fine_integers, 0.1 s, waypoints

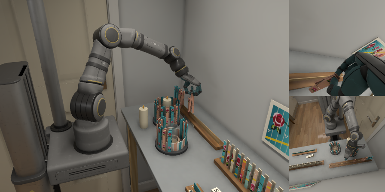R 537 105 170, 0 1 -100, 71 -70 0, 0, tips 16 30 90, 15 47 91, 5 38 53. Base. Camera 37 -752 634, 27 86 -43, 95 -31 -2
53691,10520,16991,-28947,-12065,-60,20,1570,2950,8985,1547,4708,9144,544,3754,5335,0,0,0

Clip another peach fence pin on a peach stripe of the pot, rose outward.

51136,9026,16760,-31121,-4582,-13,0,1720,4295,8166,1832,3431,8314,545,3761,5334,17,-2,1
